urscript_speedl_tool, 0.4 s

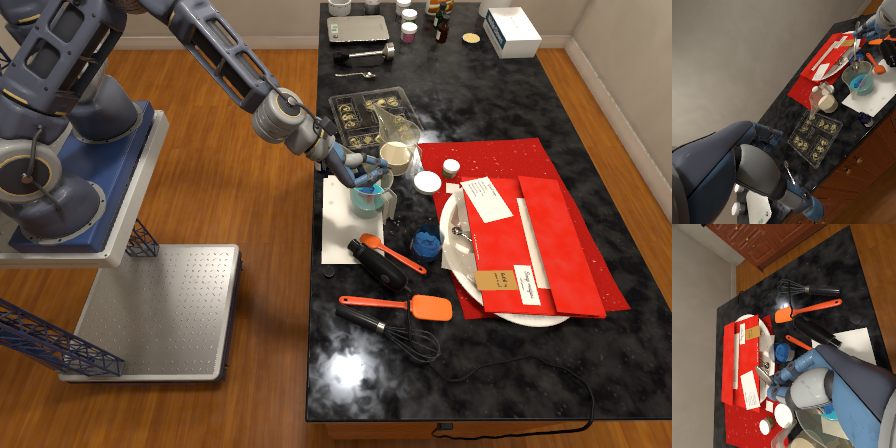R 88 532 480, 96 14 26, 3 82 -57, 0, tips 13 33 104, 20 42 106, 6 44 104, -8 37 47. L -170 375 851, 0 100 0, -100 0 -1, 81, tips 13 10 103, 18 -89 104, 3 -89 105, -11 -90 102. Camera 760, 0 84 55, 100 0 0

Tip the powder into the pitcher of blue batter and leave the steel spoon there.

speedl(in_tool([0.117, 0.035, 0.041, 0.06, -0.03, 0.35]), a=5) # right
rq_move(253) # right
set_thumb([0.000, 0.000, 0.000]) # right
set_index([0.000, 0.000, 0.000]) # right
set_middle([0.000, 0.000, 0.000]) # right
set_ring([0.000, 0.000, 0.000]) # right
speedl(in_tool([0.001, 0.000, 0.000, 0.00, 0.00, 0.00]), a=5) # left
rq_move(0) # left
set_thumb([0.000, 0.000, 0.000]) # left
set_index([0.000, 0.000, 0.000]) # left
set_middle([0.000, 0.000, 0.000]) # left
set_ring([0.000, 0.000, 0.000]) # left
